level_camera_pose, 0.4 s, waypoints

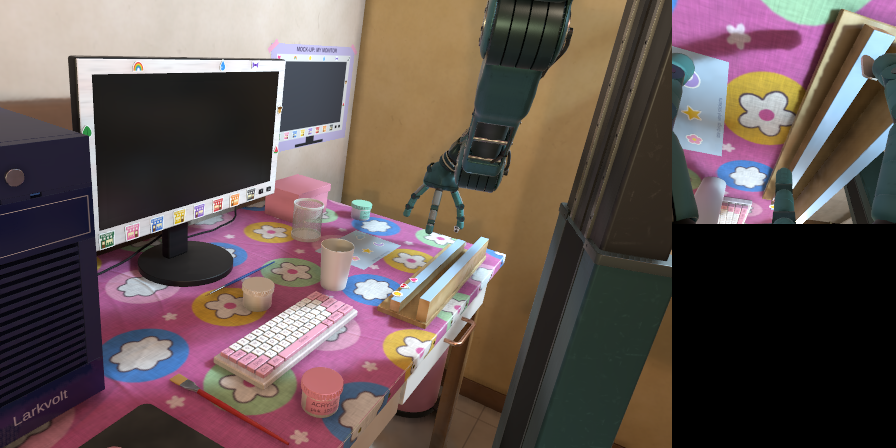R 310 457 1271, -6 99 -10, 69 -3 -72, 148, tips 0 -84 152, 72 42 153, -73 42 153. Base. Camera 548, 4 36 93, 99 -11 0
R577614568494599490569497428148t500500500i500500500m500500500 B500500500

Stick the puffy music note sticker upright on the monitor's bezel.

R557617556494599490569497428148i501500500m501499500
